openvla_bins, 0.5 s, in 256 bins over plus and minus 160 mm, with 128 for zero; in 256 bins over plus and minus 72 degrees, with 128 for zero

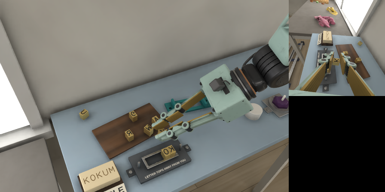R 54 96 753, -79 51 35, -23 -77 60, 25. Camera 717, 3 -68 -73

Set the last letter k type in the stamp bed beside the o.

124 156 117 130 117 117 22
